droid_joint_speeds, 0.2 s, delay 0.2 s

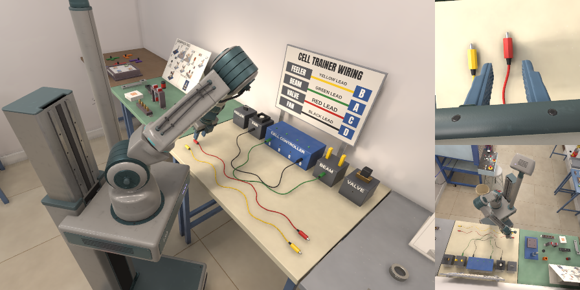R joints -21 47 59 122 -39 26 -38, 150 448 914, -31 27 -91, 65 76 0, 34. Torso joints 544. Base. Camera 383 -471 1555, -13 80 -59, 98 18 4

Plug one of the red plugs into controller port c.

[-0.02, 0.01, 0.00, -0.02, 0.00, 0.02, -0.01, 0.69, 0.000, 0.000, 0.000, 0.00]
